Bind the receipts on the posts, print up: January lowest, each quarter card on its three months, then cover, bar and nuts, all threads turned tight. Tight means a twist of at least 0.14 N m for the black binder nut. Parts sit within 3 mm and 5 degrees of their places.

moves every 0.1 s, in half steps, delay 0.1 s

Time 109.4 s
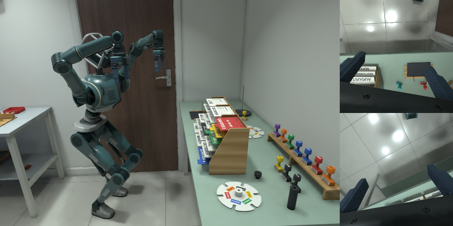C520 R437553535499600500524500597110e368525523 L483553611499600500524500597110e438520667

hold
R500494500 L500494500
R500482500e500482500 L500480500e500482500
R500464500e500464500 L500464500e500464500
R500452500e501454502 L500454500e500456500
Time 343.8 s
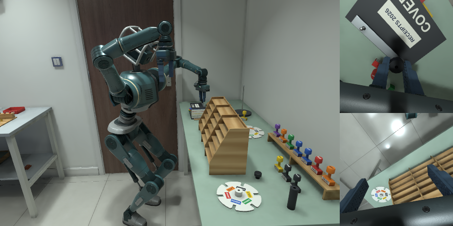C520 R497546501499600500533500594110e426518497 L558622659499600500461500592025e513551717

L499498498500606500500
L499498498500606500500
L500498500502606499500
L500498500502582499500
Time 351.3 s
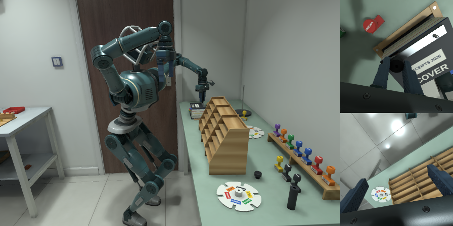C520 R497546501499600500533500594110e426518497 L558622659499600500419499441024e513546715

L501498497502610499500e502520508
L499498498500610500500
L499498498500612500500
L499498498500612500500
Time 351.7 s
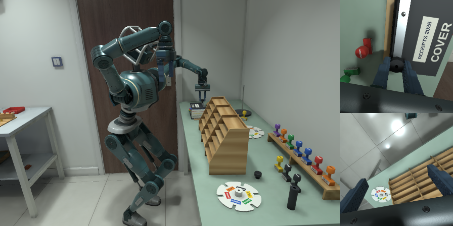C520 R497546501499600500533500594110e426518497 L558622659499600500404499529024e513550717

L499498498500610500500
L499498498502610499500
L497498499502612499500
L497498499500612500500
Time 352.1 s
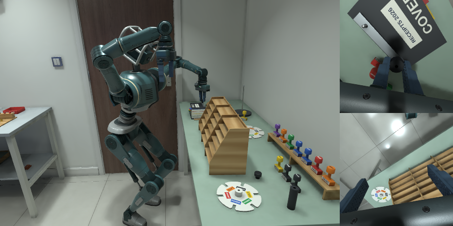C520 R497546501499600500533500594110e426518497 L558622659500600500447500585024e513551717

L497498499500612500500e500512504
L499498498502610499500
L499498498502610499500
L500498500502586499500
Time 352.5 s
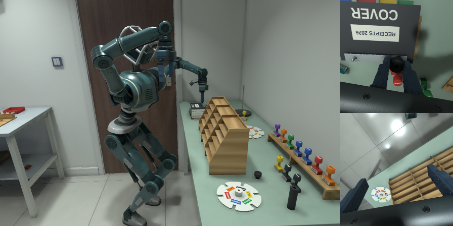C520 R497546501499600500533500594110e426518497 L558622659499600500526500597024e513553718

L500498500500544500500
hold
hold
hold
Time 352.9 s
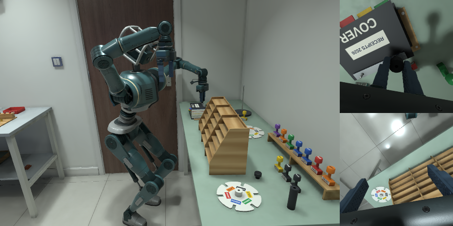C520 R497546501499600500533500594110e426518496 L558622659499600500562501579023e513553718

L500498500502500499510
hold
hold
hold
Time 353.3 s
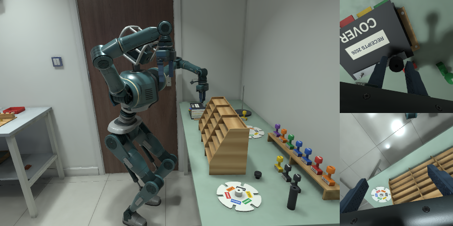C520 R497546501499600500533500594110e426518496 L558622659500600500562500579034e513553718

L498500501498476501500
L498500501498432501500e497506504
L500500500500400500500
L500500500500390500500
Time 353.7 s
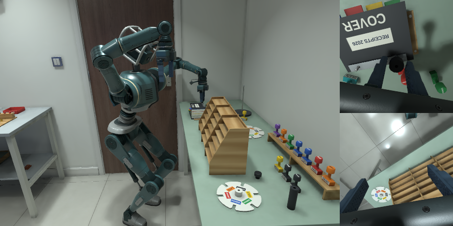C520 R497546501499600500533500594110e426518497 L558622659500600500523500597033e513553718

L500500500498388501500
L500500500498388501500
L502500499500390500500e498494501
L500500500500390500500
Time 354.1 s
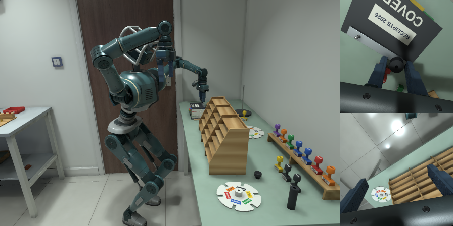C520 R497546501499600500533500594110e426518497 L558622659499600500453500588033e513551718

L500500500498390501500
L500500500498388501500
L500500500500388500500
L500500500500390500500
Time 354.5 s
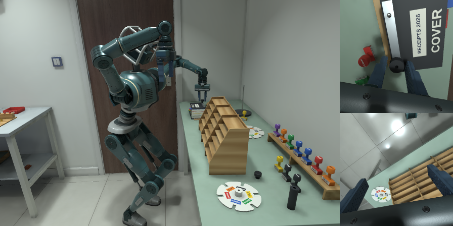C520 R497546501499600500533500594110e426518497 L558622659499600500403499525033e513550717

L500500500500390500500e499492498
L500500500497390499500
L500500500497390499500
L500500500500388500500
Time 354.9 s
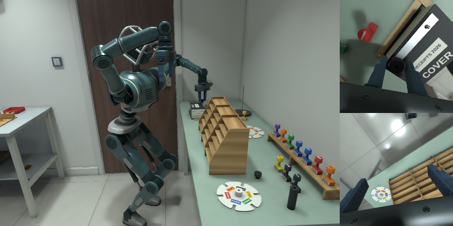C520 R497546501499600500533500594110e426518496 L558622659500600499421499439033e512547716

L499500498501388502500
L500500500498390501500
L500500500498390501500
L500500500500388500500e499480489
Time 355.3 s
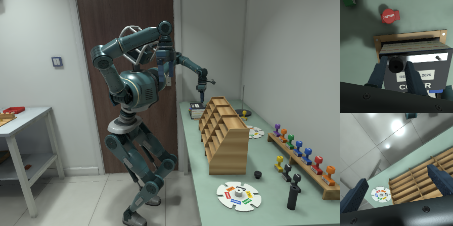C520 R497546501499600500533500594110e426518496 L558622659499600500481499402033e512543714

L500498500500388500500
L500500500498390501500
L500500500500390500500
L500500500500390500500
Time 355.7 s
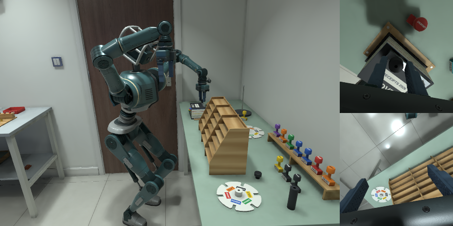C520 R497546501499600500533500594110e426518497 L558622659499600500559500420033e512539712

L499500498498390501500
L499500498498388501500e497474481
L500500500500388500500
L500500500500390500500
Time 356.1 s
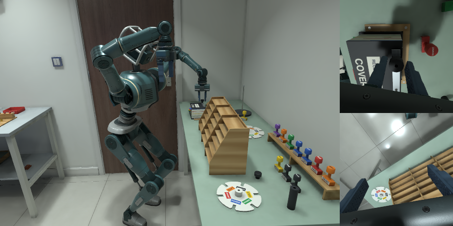C520 R497546501499600500533500594110e426518497 L558622659500600500600500500033e511531706

L500500500498414501500
L500500500498458501500
L500500500500490500500
hold
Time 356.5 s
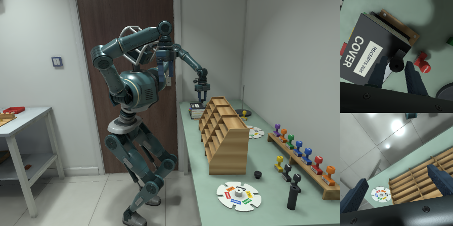C520 R497546501499600500533500594110e426518497 L558622659500600499593501538033e511527703

L500500500500500500485
hold
hold
hold
hold
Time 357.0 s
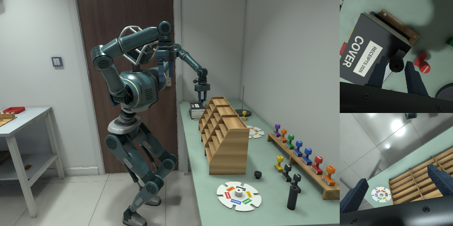C520 R497546501499600500533500594110e426518497 L558622659500600500592500538033e511527703

hold
hold
hold
L500500500500526500492
L500500500502568499500
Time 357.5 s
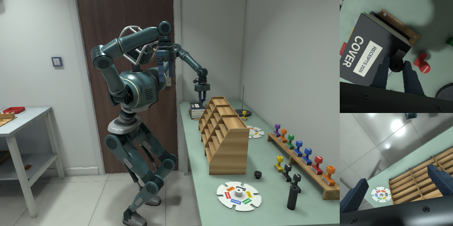C520 R497546501499600500533500594110e426518497 L558622659500600500593500538025e511527703

L500500500502600499500
L500500500502610499500
L500500500502610499500e502538530
L501500502500610500500
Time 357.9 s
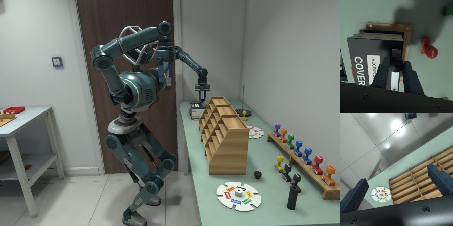C520 R497546501499600500533500594110e426518497 L557622659499600500597501475025e511532707

L503500501500610500500
L503500501501612497500
L502500499501612497500
L502500499500610500500
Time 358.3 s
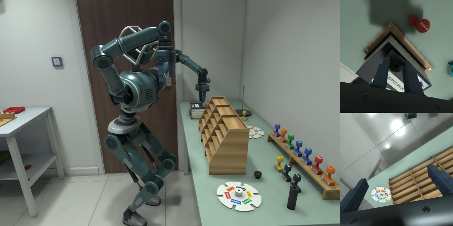C520 R496546501499600500533500594110e426518497 L557622659499600500548500412025e512539712

L502500499500610500500
L502500499499610498500
L502500499499612498500
L502500499502612499500
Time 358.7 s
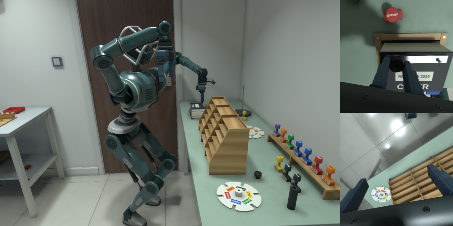C520 R497546501499600500533500594110e426518497 L557622659499600500469500405025e512544715

L501500497502612499500e504520507
L501500497500610500500
L501500497500610500500
L501500497500612500500
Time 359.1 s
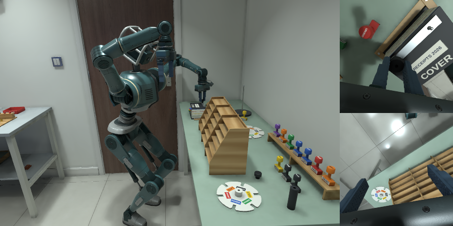C520 R497546502499600500533500594110e426518497 L558622659499600500409499459025e513548716

L501500497500612500500
L499500498499610498500
L499500498500610500500
L499500498500612500500e502514504
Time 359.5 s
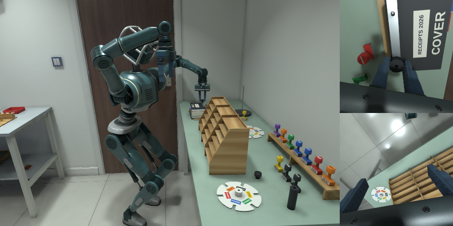C520 R497546501499600500533500594110e426518497 L558622659500600500408500538025e513550717

L499500498500612500500
L499500498500612500500
L497502499502610499500
L497502499502610499500
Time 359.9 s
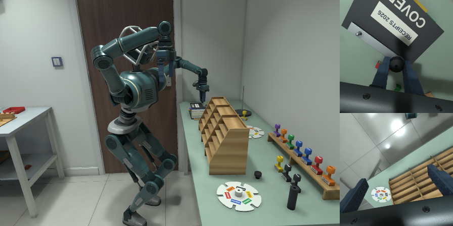C520 R497546501499600500533500594110e426518497 L558622659499600500466500594025e513552718

L497502499500612500500
L497502499501612502500e502512504
L497502499503586501500
L498502501500542500500
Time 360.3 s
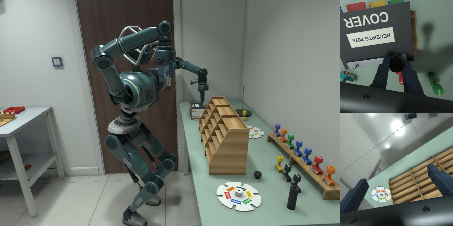C520 R497546501499600500533500594110e426518497 L558622659500600500546500589025e513554718

L498500501500512500500
hold
hold
L498500501501500502510
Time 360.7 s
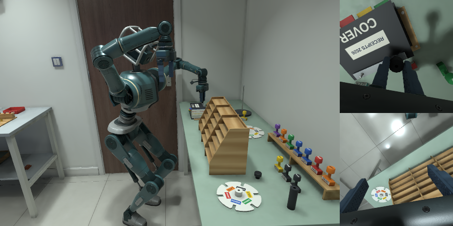C520 R497546501499600500533500594110e426518497 L558622659500600500562500579025e513554719

L498500501501500502509
hold
hold
L500500500500476500500
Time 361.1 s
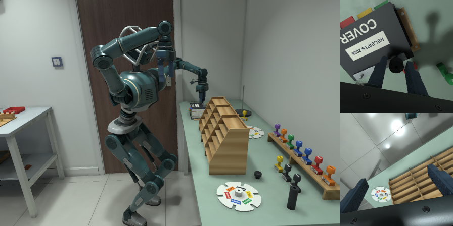C520 R497546501499600500533500594110e426518497 L558622659499600500562500579034e513554718

L500500500500436500500
L500500500500408500500
L500500500498398501500
L500500500497398499500e498500501
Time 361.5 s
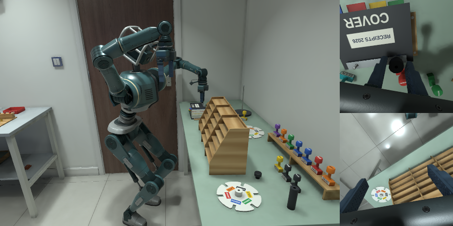C520 R497546501499600500533500594110e426518497 L558622659499600500526500597034e513553718

L502500499499398498500
L500500500500398500500
L500500500498398501500
L500500500498396501500e499496498
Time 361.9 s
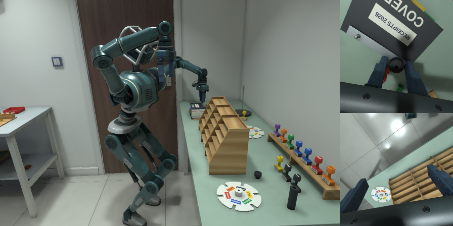C520 R497546501499600500533500594110e426518497 L558622659500600500453500588034e513551718

L500500500498396501500
L500500500500398500500
L500500500500398500500
L499500498498398501500e499492498
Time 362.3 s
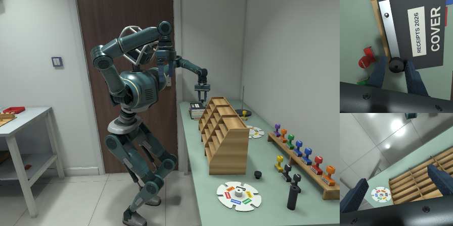C520 R497546501499600500533500594110e426518497 L558622659500600500402500522034e513549717

L500500500498398501500
L500500500500398500500
L500500500500398500500
L500500500500398500500e498490496
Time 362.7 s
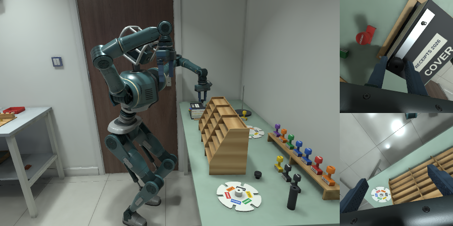C520 R497546501499600500533500594110e426518497 L558622659499600500410499457034e513547716

L500500500498396501500
L500500500498396501500
L500500500500398500500
L500500500500398500500
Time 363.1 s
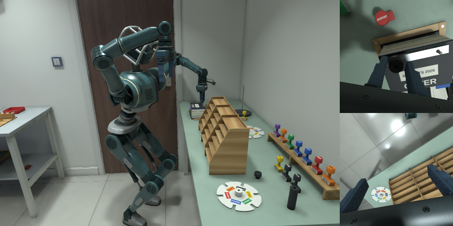C520 R497546501499600500533500594110e426518497 L558622659499600500465499406034e512544715

L500500500500398500500
L500500500500420500500e499488494
L500500500500460500500
hold
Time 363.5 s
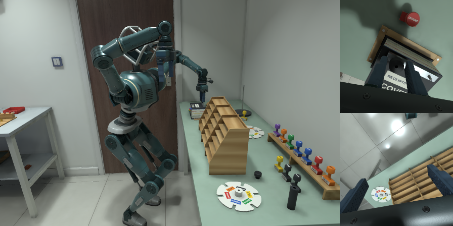C520 R497546501499600500533500594110e426518497 L558622659500600500534500406034e512540713

hold
L499500498500502500485
hold
L500500500
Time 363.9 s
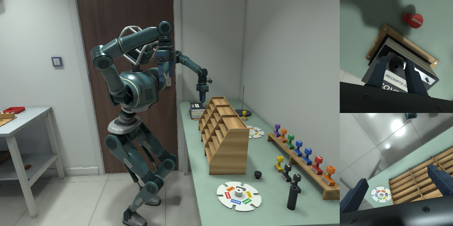C520 R497546501499600500533500594110e426518497 L558622659500600500538500407033e512540713

hold
hold
L500500500500500500492
L500500500500522500500
L500500500500566500500
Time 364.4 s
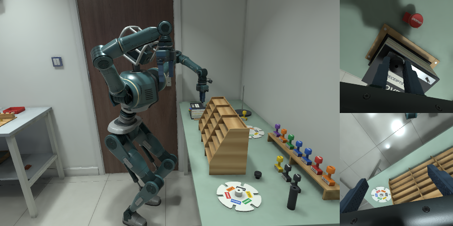C520 R497546501499600500533500594110e426518497 L558622659499600500532500405025e512541713

L500500500500596500500
L500500500500606500500
L502500499502606499500
L502500499502606499500
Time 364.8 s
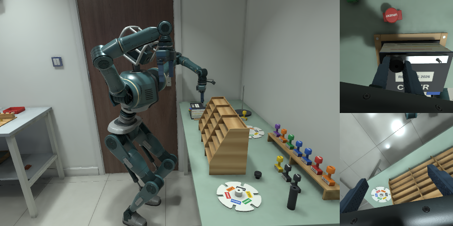C520 R497546501499600500533500594110e426518497 L558622659499600500468500405025e512544714

L502500499500608500500
L502500499500608500500
L499500498501608497500e500520509
L499500498501606497500
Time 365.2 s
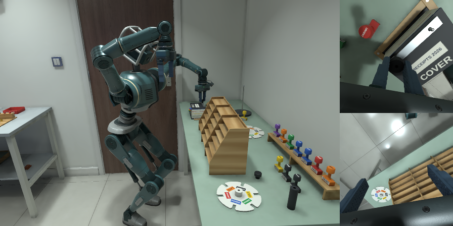C520 R497546501499600500533500594110e426518497 L558622659499600500406500466025e513548716

L499500498500606500500
L499500498500608500500
L499500498502608499500
L499500498502608499500
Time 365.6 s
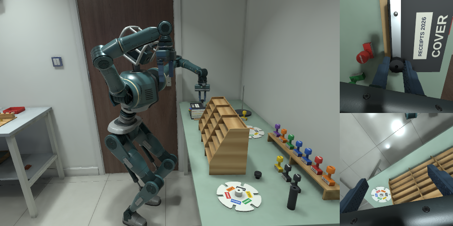C520 R497546501499600500533500594110e426518497 L558622659500600500406500533026e513550717

L500500500500608500500e501516506
L500500500500608500500
L500500500502584499500
L500500500502542499500
